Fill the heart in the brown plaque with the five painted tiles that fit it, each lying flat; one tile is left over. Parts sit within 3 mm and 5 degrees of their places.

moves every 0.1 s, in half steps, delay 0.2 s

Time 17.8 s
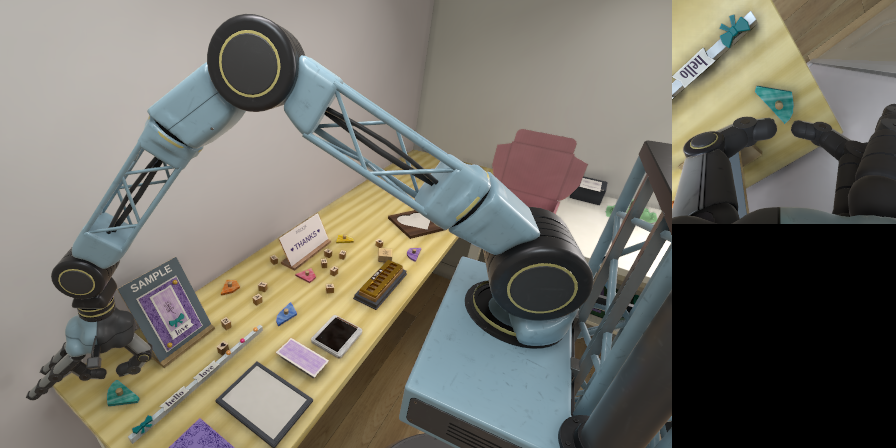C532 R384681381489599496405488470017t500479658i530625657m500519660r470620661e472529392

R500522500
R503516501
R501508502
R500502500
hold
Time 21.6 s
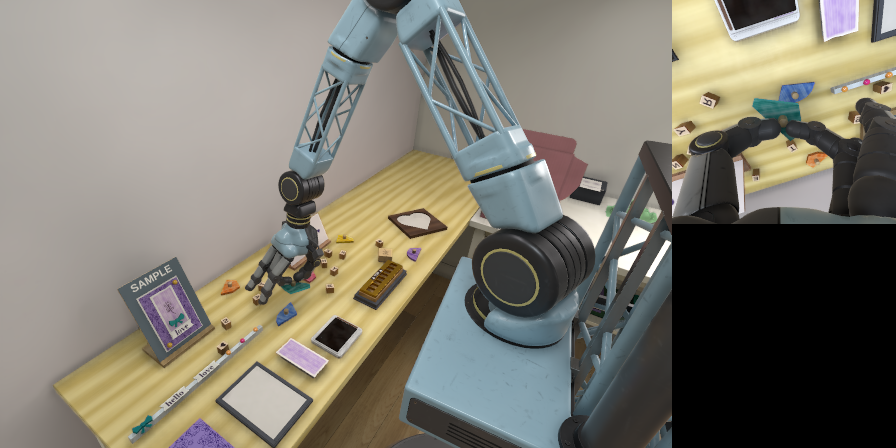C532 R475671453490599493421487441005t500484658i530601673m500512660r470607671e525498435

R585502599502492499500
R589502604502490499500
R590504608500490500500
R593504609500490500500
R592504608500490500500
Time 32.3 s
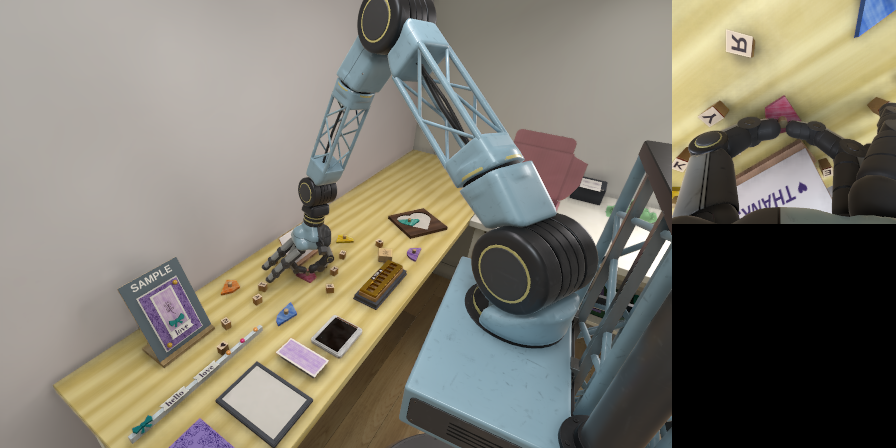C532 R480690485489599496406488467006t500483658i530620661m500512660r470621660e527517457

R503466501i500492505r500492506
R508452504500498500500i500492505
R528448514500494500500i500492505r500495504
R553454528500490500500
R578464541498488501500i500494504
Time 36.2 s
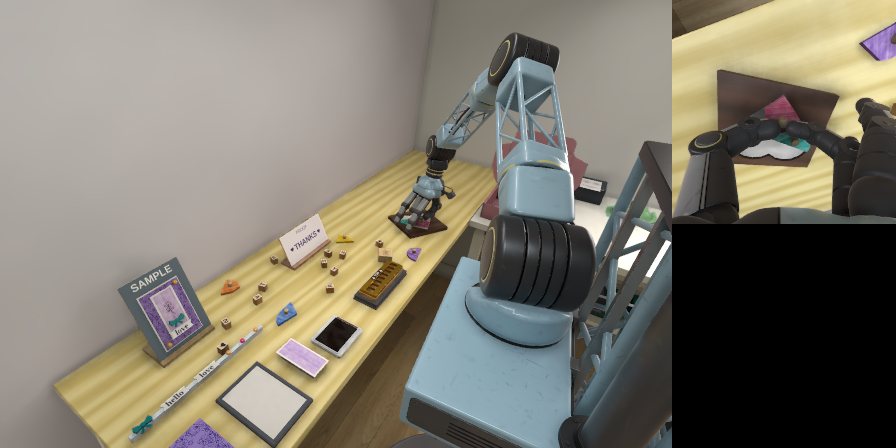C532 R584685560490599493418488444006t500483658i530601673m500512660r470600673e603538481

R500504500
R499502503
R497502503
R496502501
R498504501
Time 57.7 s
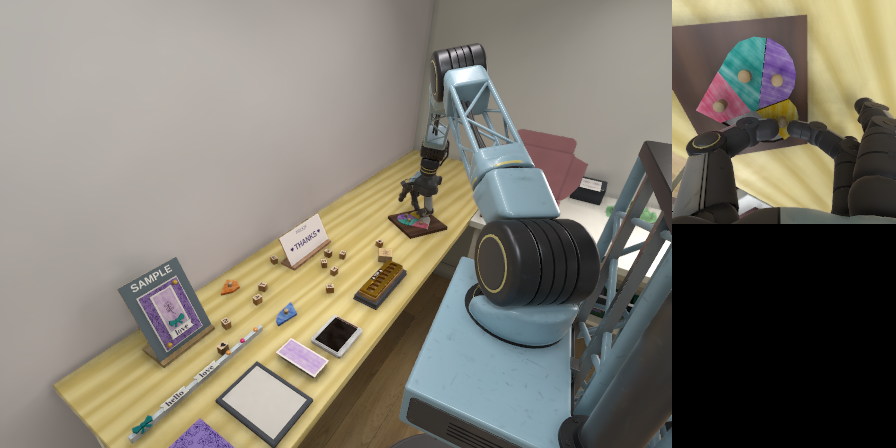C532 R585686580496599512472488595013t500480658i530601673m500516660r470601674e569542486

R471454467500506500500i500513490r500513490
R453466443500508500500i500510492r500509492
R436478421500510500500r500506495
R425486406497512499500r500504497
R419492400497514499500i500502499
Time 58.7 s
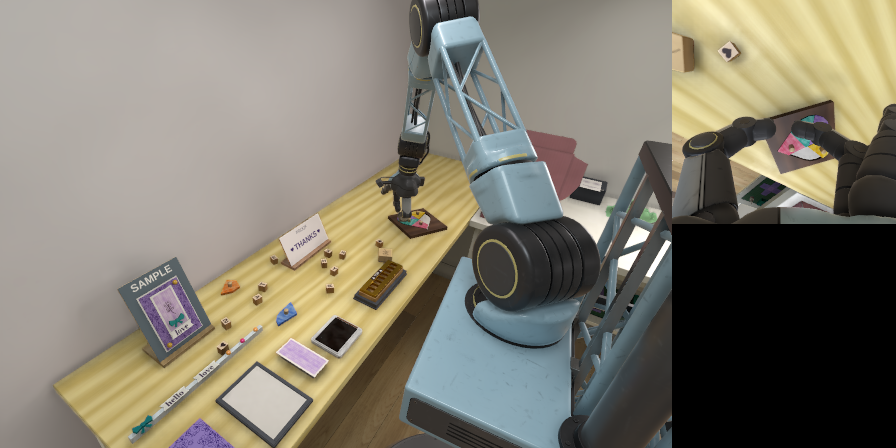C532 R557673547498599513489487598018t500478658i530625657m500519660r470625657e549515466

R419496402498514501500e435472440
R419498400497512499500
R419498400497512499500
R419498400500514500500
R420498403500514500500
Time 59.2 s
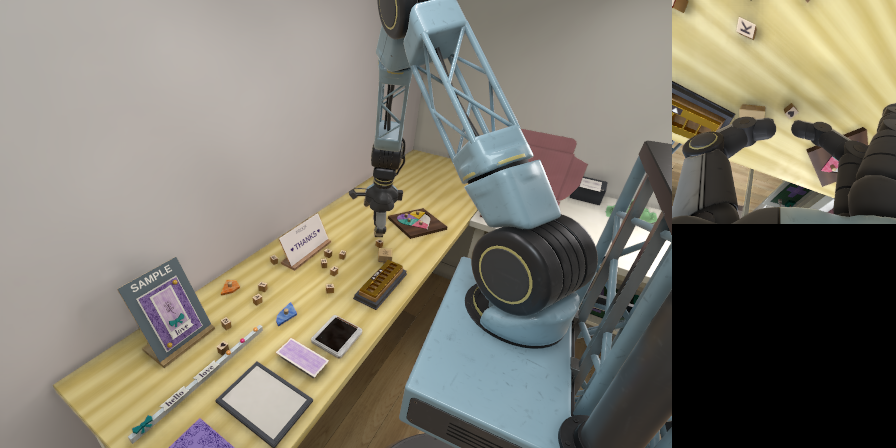C532 R535673519500599513502487599018t500478658i530625657m500519660r470625657e532506449

R422498405497512499500
R420498405497512499500e450486432
R419498402500514500500e466482437
R421496401500514500500e471482440
R419496400498514501500e471486440
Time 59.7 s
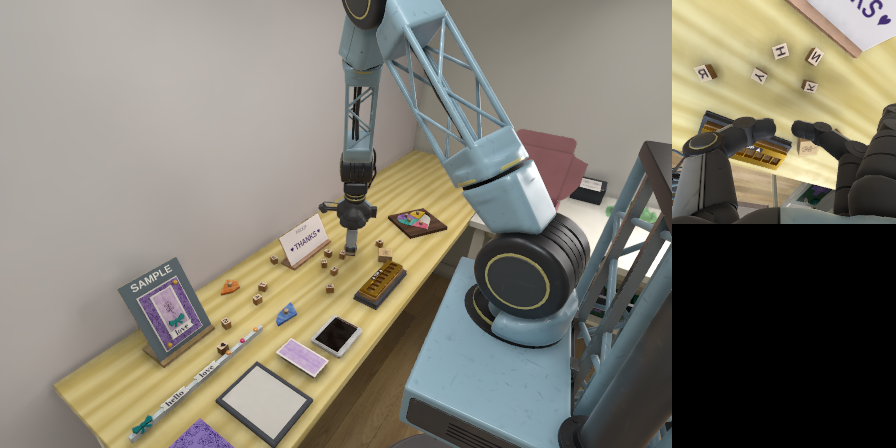C532 R512672493502599513514487598018t500478658i530625657m500519660r470625657e516501431

R417498400498514501500e471490440
R419496402500514500500e472492437
R419494402500514500500e475492439
R420496403498512501500e476496444
R430498415498512501500e475500445
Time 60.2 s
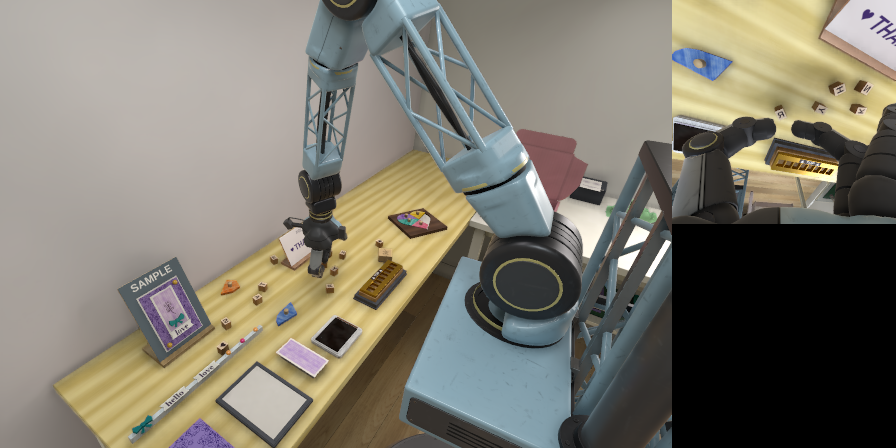C532 R490671465503599513527487595018t500478658i530625657m500519660r470625657e507498413

R440498429500510500500e475502447
R457498448500508500500e481502460
R473498468e490502474
R489500485498502501500
R496500495
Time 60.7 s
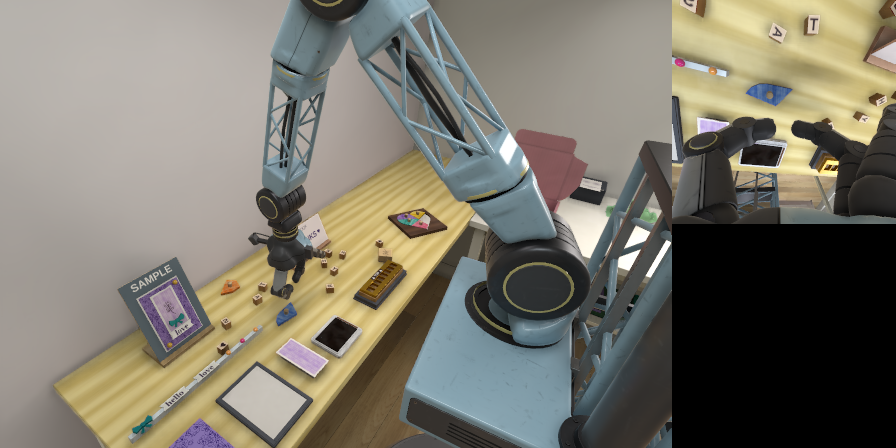C532 R472670444505599512537487592018t500478658i530625657m500519660r470625657e500497397

hold
hold
hold
R500508500
R498518501
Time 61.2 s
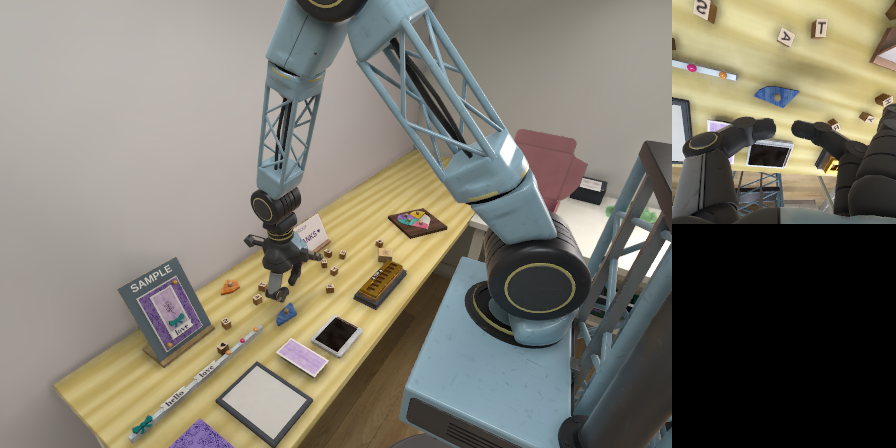C532 R471670442504599512538488592018t500478658i530625657m500519660r470625657e500497396

R492534502
R490548501
R492560500
R494562502
R496550501
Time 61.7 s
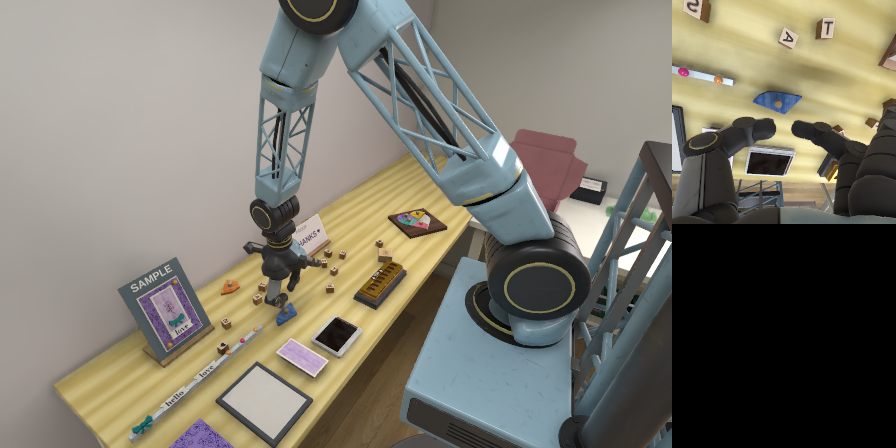C532 R470677442505599511538488592018t500478658i530625657m500519660r470625657e495503399

R498534501
R500522500
R502516499
hold
R500502500
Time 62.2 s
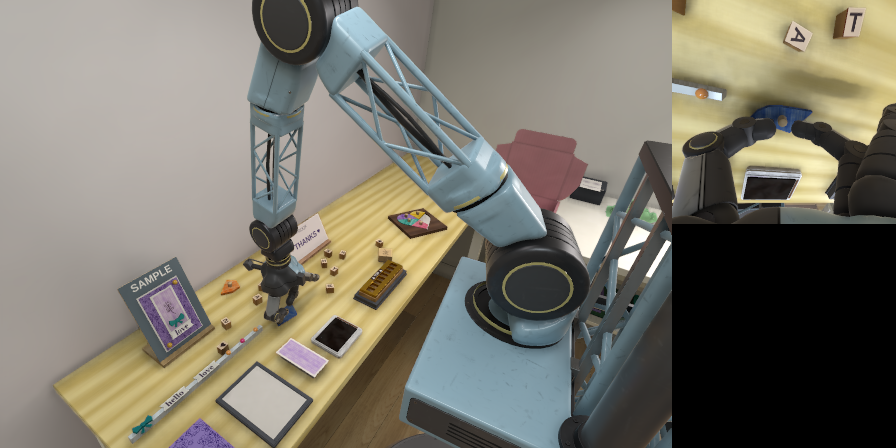C532 R469690442505599511538488592018t500478658i530625657m500519660r470625657e487512404

hold
hold
hold
Rt500502500m500498500
Rt500505500m500495500
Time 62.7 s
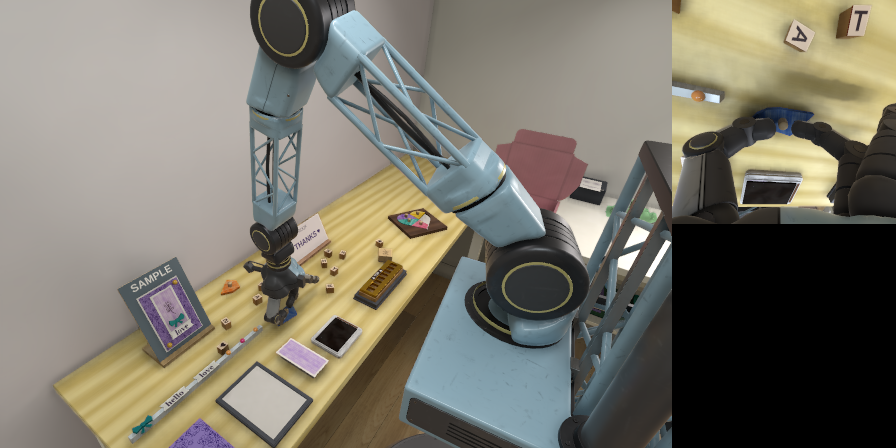C532 R469691442504599511538488592018t500478658i530625657m500519660r470625657e487513404

R502498499m500495500
Rt500504500m500495500
Rt500504500m500495500
Rm500495500
Rt500504500m500495500
Rt500500499i500499501m500497498
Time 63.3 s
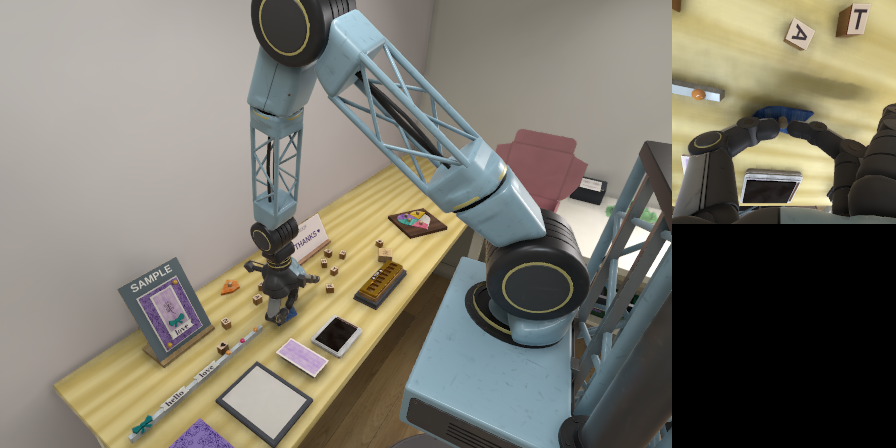C532 R469690442504599511538488592007t500483658i530625657m500513660r470625657e487512404

Rt500502498i500495504m500495496r500496504
Ri500493506r500492507
R500498500t500504498i500493506m500494497r500491508
R500486500i500492506r500492507
R501472502i500492506r500494505
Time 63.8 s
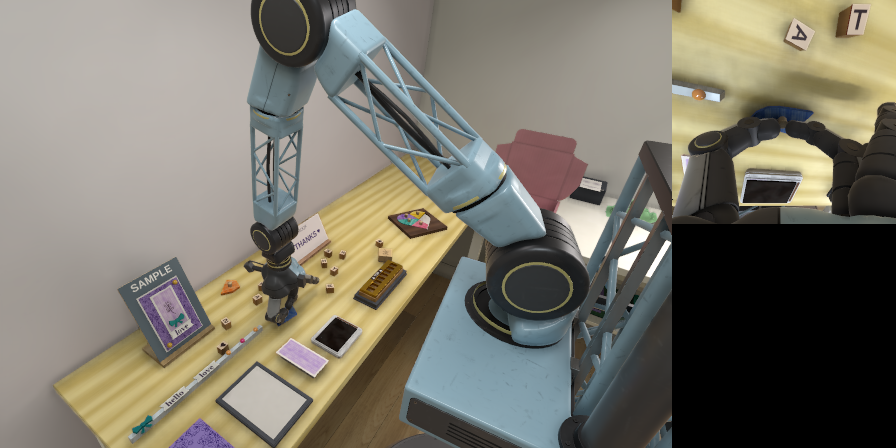C532 R469690442504599511538488592006t500483658i530620661m500512660r470620661e487512404

R506458506500496500500i500493505r500495503
R515452516500488500500i500493505r500497502
R535456537500472500500
R556466558500458500500i500496502r500495503
R565478568497450499500
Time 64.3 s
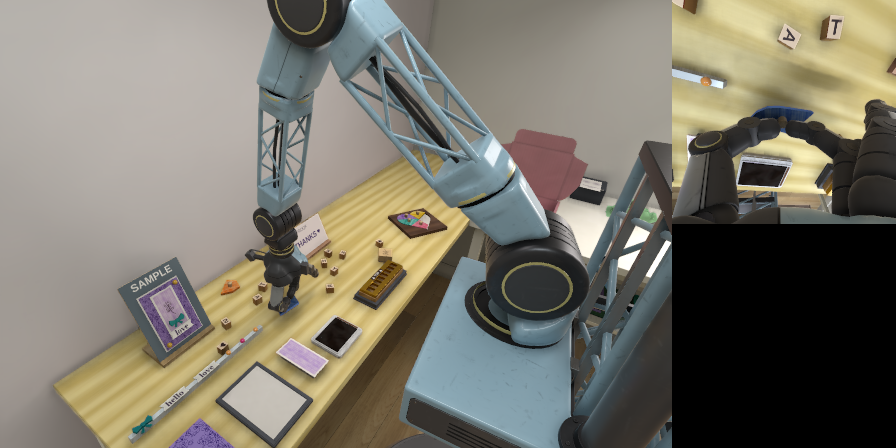C532 R471681445503599512531488594005t500483658i530609669m500512660r470611668e493506403

R566484570497450499500e564480570
R563486568500452500500i500496502r500496502e559486563
R561490563500454500500e561488561
R559490561500456500500i500495503r500496502e563490560
R556492560500456500500r500496502e566492559
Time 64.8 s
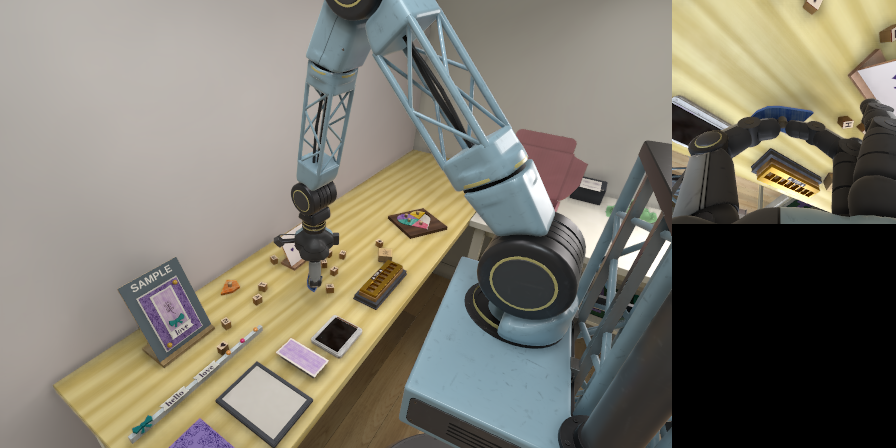C532 R488675463498599512486488598005t500483658i530604672m500512660r470605671e510499420

R556492558500456500500e568496556
R556496560498458501500e569498554
R556496560498458501500e569500554
R553498557501458502500e568502550
R551498555501458502500e567504546
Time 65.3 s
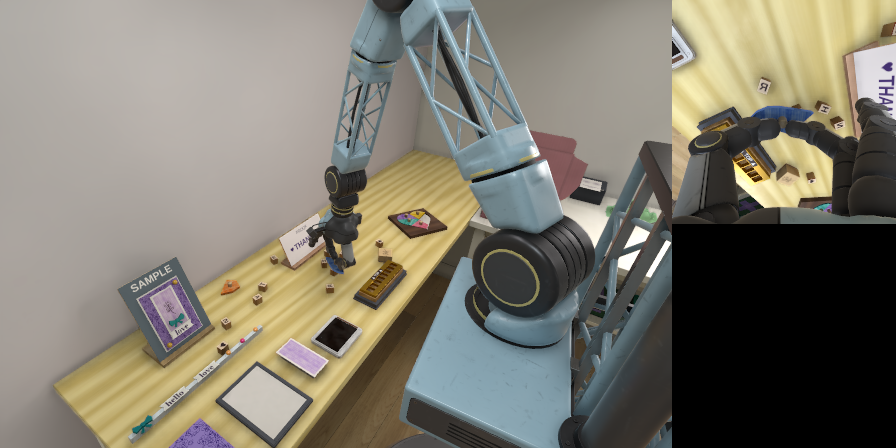C532 R504674480494599510448488585005t500483658i530601674m500512660r470601673e528497435

R553500555500460500500e566508544
R553500557500460500500e571510545
R553500557501458502500e576512543
R553500557501458502500e579514540
R554500559500458500500e581518540
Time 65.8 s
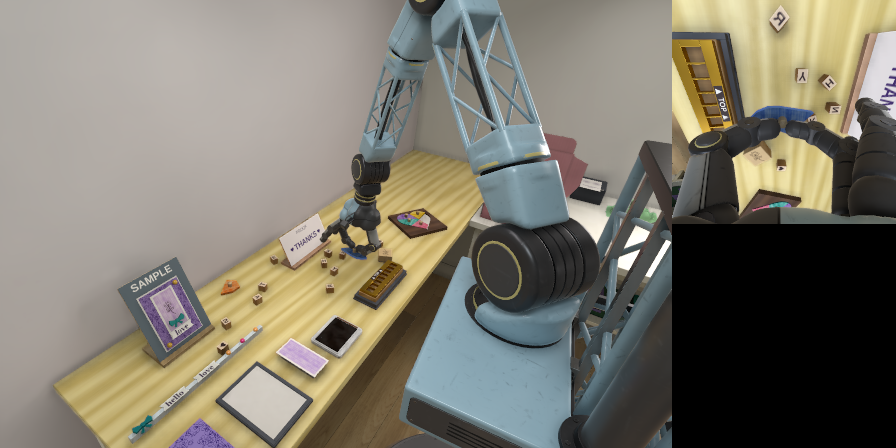C532 R518673495490599507419488558005t500483658i530600674m500512660r470601673e547499448

R557500562500456500500e583520539
R560500565500454500500
R563500568500452500500
R567500574501448502500
R572500578501444502500
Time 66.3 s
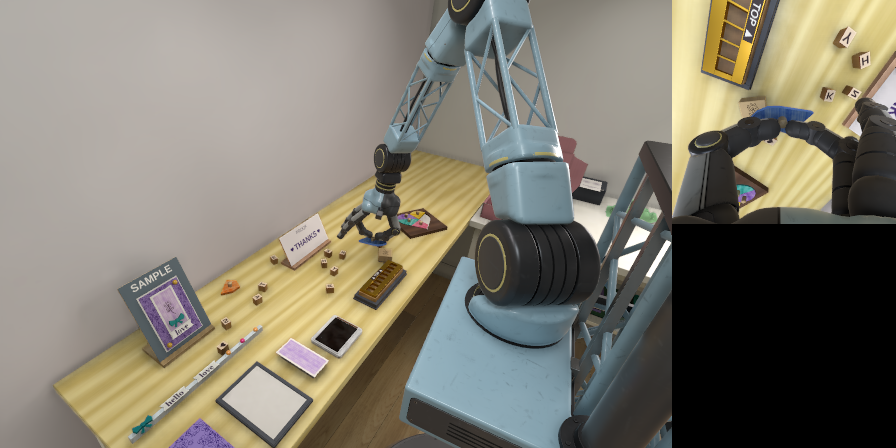C532 R534673512488599502402488519005t500483658i530600674m500512660r470601673e569504459

R579500586501438502500
R583500592500432500500
R588500594500432500500
R588502596503432501500
R586502595503432501500
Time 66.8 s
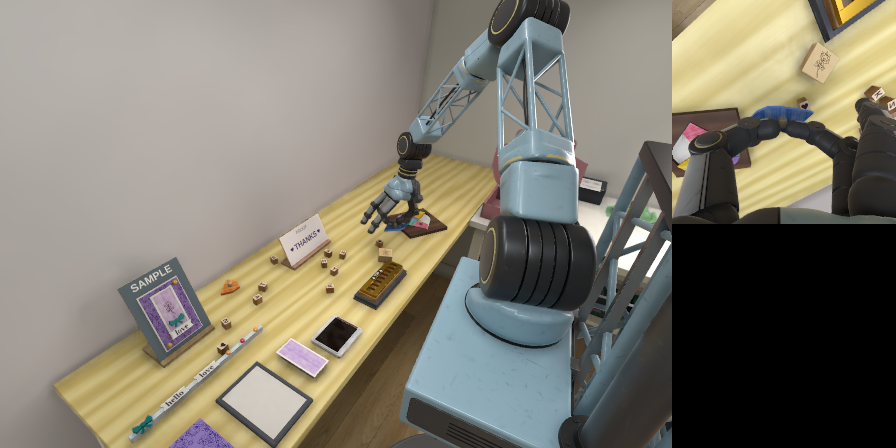C532 R558673537489599494411487456005t500483658i530600674m500512660r470601673e599520470

R586502595502432499500
R584502595502432499500
R583504592502432499500
R573512580502440499500
R558522566502452499500
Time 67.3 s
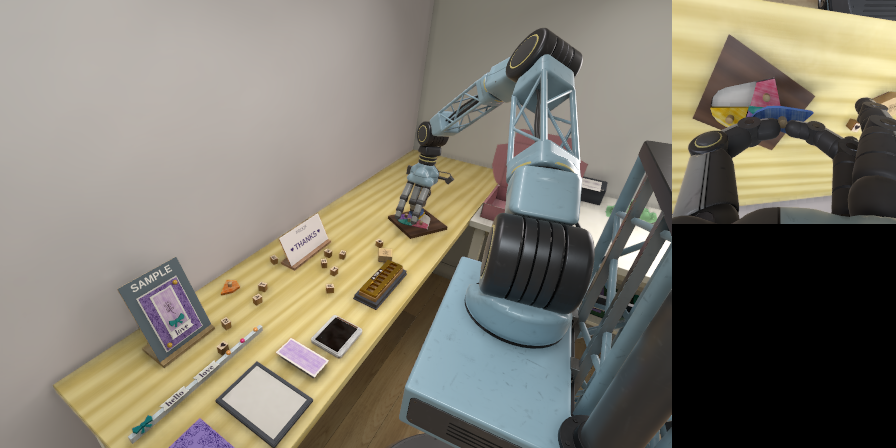C532 R582674563494599489457487411005t500483658i530600674m500512660r470601673e615541479

R536536543502470499500
R515544522502484499500
R502540506
R498530501
R498516501
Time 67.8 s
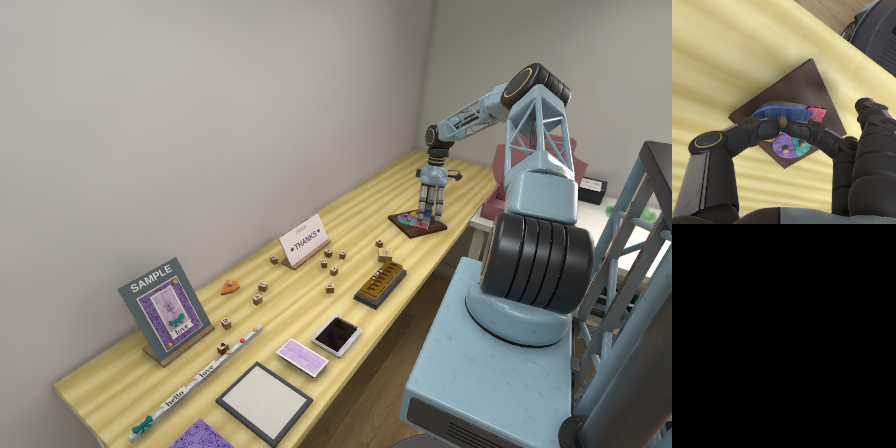C532 R592682573497599487481487403005t500483658i530600674m500512660r470601673e617555484

R498508501502500499500
Rm500495498r500499500
hold
R499498498
hold
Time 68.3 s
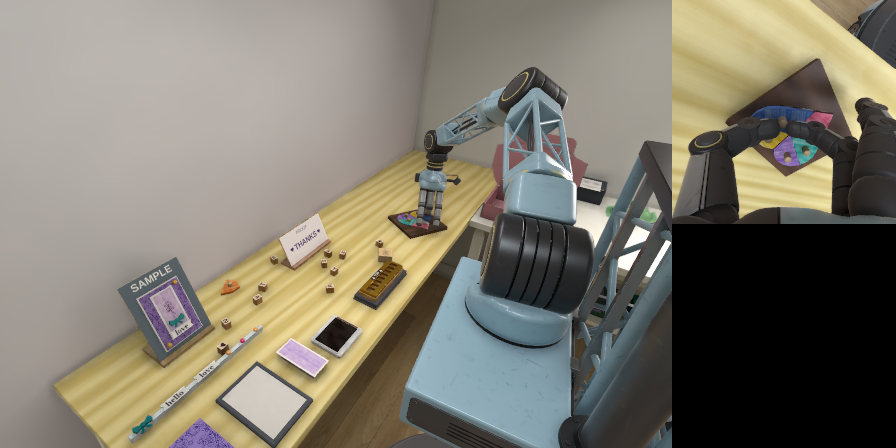C532 R592685573497599488481488403005t500483658i530600674m500512661r470600674e616557485

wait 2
R499500498
R498500494
R498502492
R498502494
R499502496500502500500
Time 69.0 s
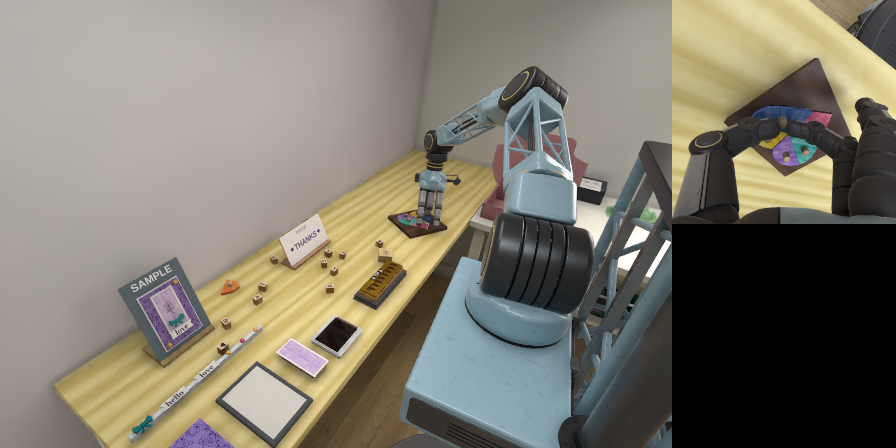C532 R592685573497599488481488403005t500483658i530600674m500512661r470600674e616557485

R499502498
R499504498
R500504500
R496504499
R493502498
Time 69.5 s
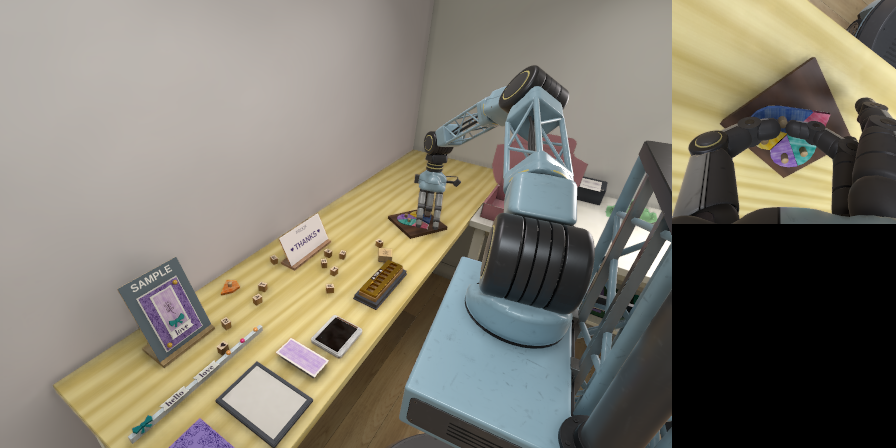C532 R591686572497599488480488403005t500483658i530600674m500512661r470600674e616556485

R495502497
R498504501
R501506502
R504506501
hold
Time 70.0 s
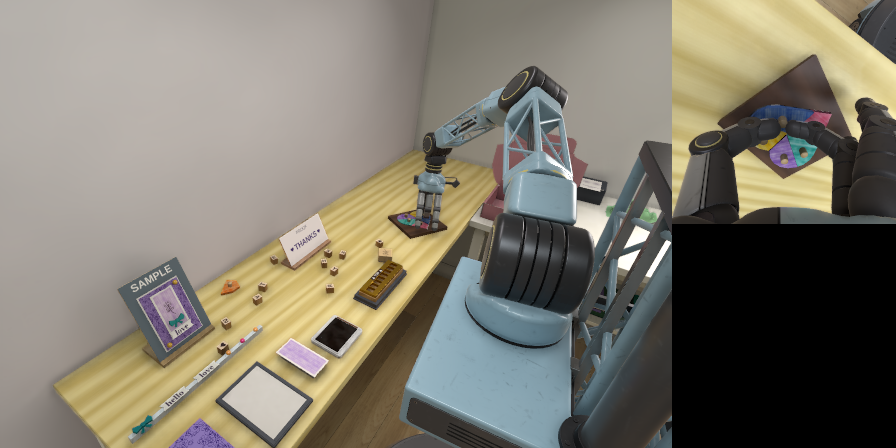C532 R590687572497599488480488403005t500484658i530600674m500512661r470600674e616557485

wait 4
Rt500502499m500497499
Rt500500501m500499500
Rt500499500m500501500
hold
R500498500t500498500m500502500
R500496500t500497500i500504498m500504500r500505498
R500488500t500494500i500514491m500507500r500513492
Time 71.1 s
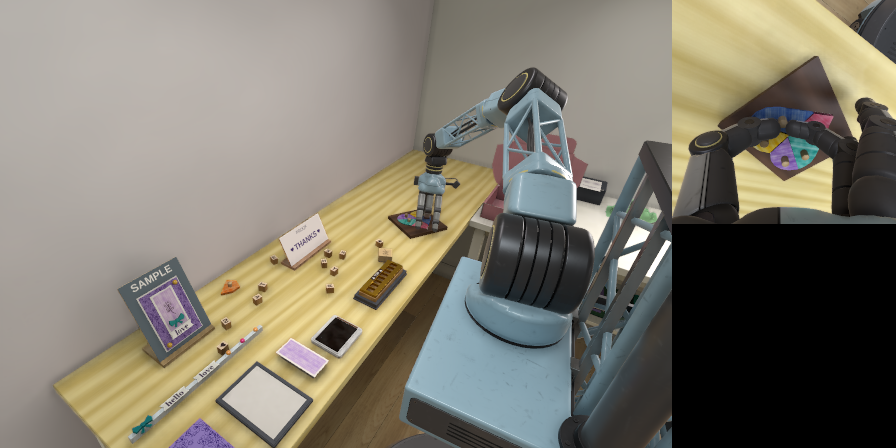C532 R591688572497599488480488403006t500483658i530600674m500513661r470600674e616558485

R499478498t500492499i500516490m500509499r500518488
R498456501t500490499i500515489m500510499r500517488
R496436501t500488501i500512491m500511499r500513491
R489424504i500508493m500509500r500508494
R476422503t500495501i500506495
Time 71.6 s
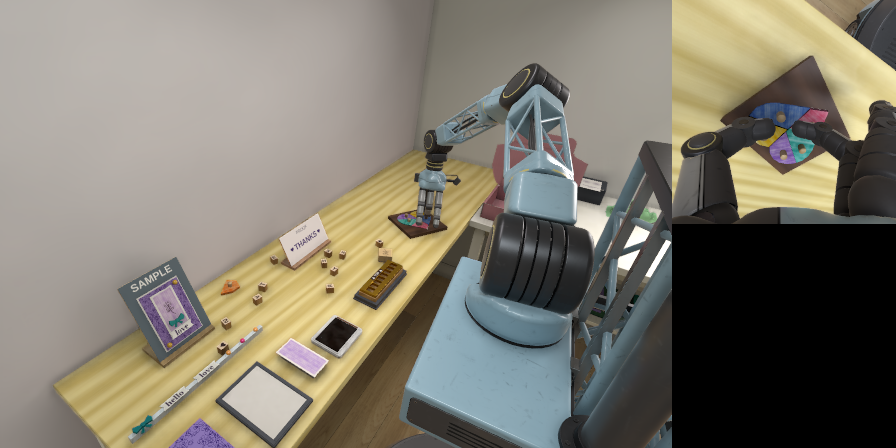C532 R591681572497599489480488403026t500474658i530617663m500523660r470618662e616552483

R466424506t500498500r500501499
R466428506i500504497r500503497e485470492
R476448505i500503497e490482495
R486468502e493490498
R492486500
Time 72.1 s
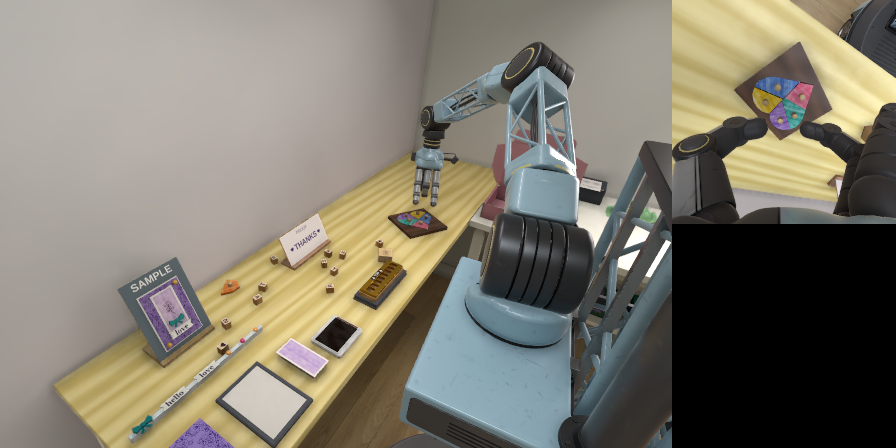C532 R584662573497599489480488403040t500467658i530623658m500530660r470622660e613543480

R496494501
hold
hold
hold
hold
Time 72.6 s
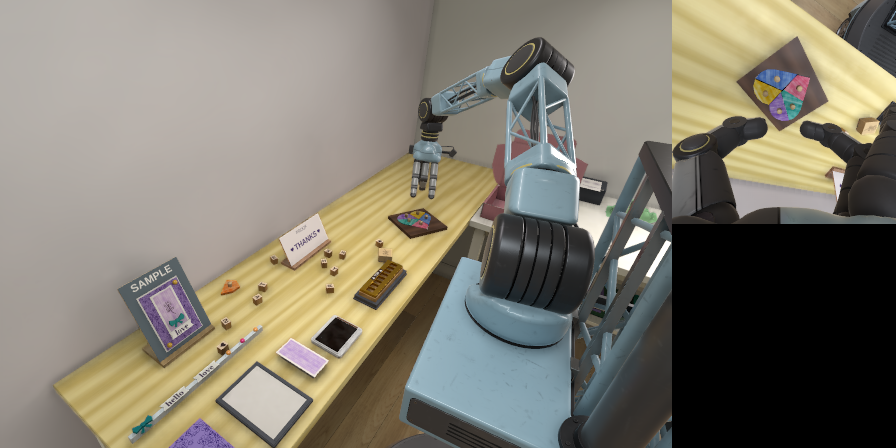C532 R582658573497599488480488403040t500467658i530625656m500530660r470622659e612541480

hold
hold
hold
hold
hold
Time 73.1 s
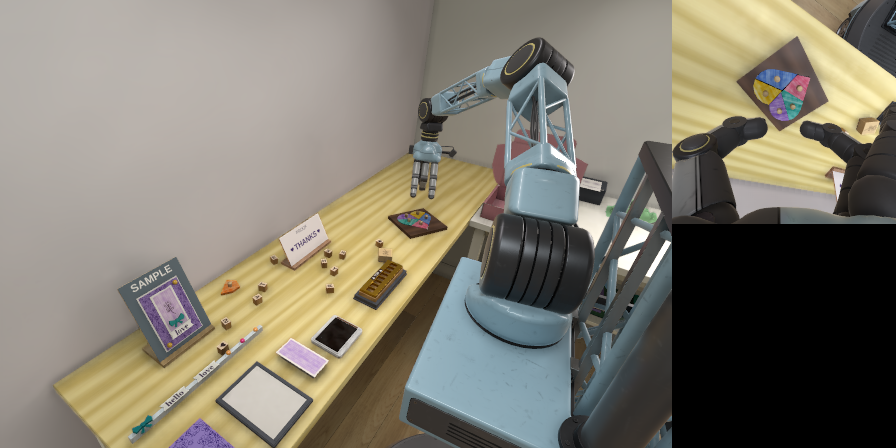C532 R582658573497599488480488403040t500467658i530625656m500530660r470622659e612542480

done
